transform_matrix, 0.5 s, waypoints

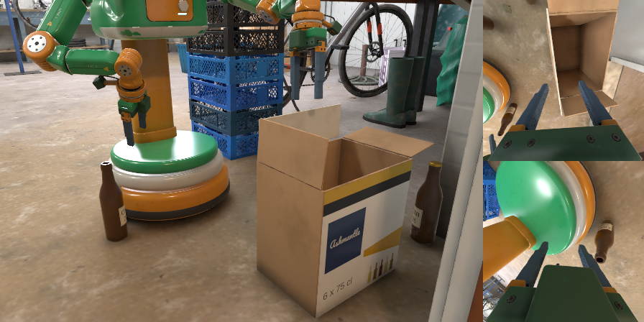R 140 -135 296, -49 15 -86, 54 -72 -44, 62. L 505 147 421, 18 -13 -97, 98 2 18, 62. Camera 1101 -441 573, -77 53 -35, 57 82 -2
right matrix: 0.681 0.543 -0.491 0.140 0.681 -0.716 0.153 -0.135 -0.268 -0.439 -0.858 0.296; gripper: 0.062
left matrix: 0.005 0.984 0.180 0.505 0.991 0.019 -0.131 0.147 -0.132 0.179 -0.975 0.421; gripper: 0.062

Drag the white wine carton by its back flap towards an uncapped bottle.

right matrix: 0.298 0.922 -0.246 0.144 0.931 -0.338 -0.139 -0.209 -0.211 -0.187 -0.959 0.277
left matrix: 0.004 0.984 0.180 0.505 0.991 0.020 -0.131 0.146 -0.133 0.179 -0.975 0.421
